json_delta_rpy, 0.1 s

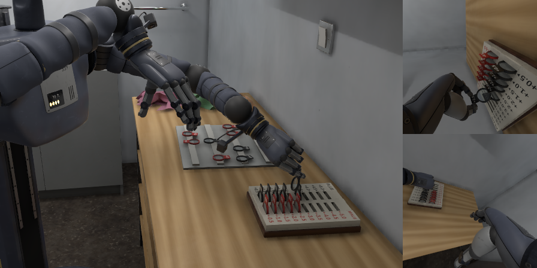R 495 -119 313, 0 0 -100, 100 0 0, 96, tips 15 -12 123, 21 106 124, 4 106 125, -13 107 122, -28 104 102. L 720 161 108, 69 38 -61, -49 87 -2, 9, tips 15 -30 124, 15 -63 125, 6 -45 64, -10 -42 58, -22 -41 52. Base. Camera 873 -847 627, -36 85 -39, 92 40 3

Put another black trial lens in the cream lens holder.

{"left": {"position": {"x": -0.2, "y": 0.6, "z": -9.7}, "grip": 0.00}}
